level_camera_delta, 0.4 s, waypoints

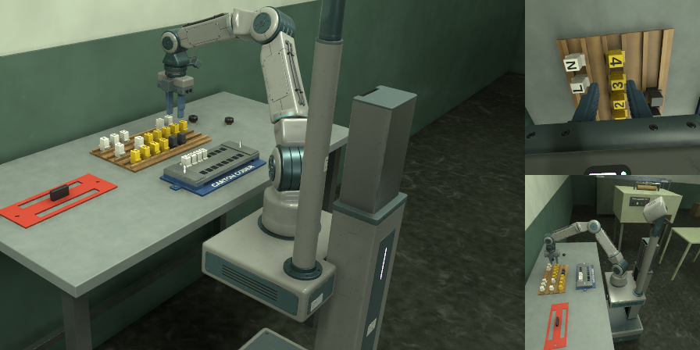R -231 637 1760, 0 100 0, 81 0 -59, 36. Base. Camera 723, 3 43 90, 100 -7 0

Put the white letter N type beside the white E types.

R473512554501500500500 B500500500
